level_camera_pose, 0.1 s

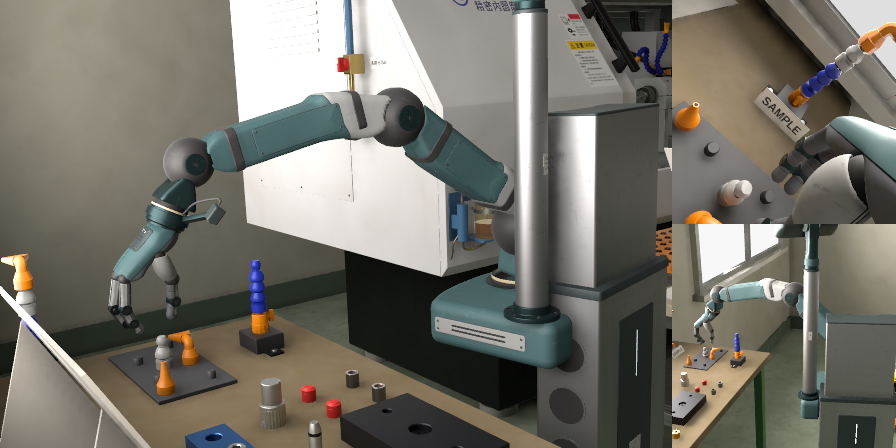R -289 336 1091, 11 98 13, -85 16 -51, 36, tips 15 21 124, 22 72 126, 3 72 126. Base. Camera 415, -1 19 98, 100 5 0
R428584523511598513415516449036t500500500i500500500m500500500 B500500500

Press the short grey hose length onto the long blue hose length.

R428584522517598506410518460036
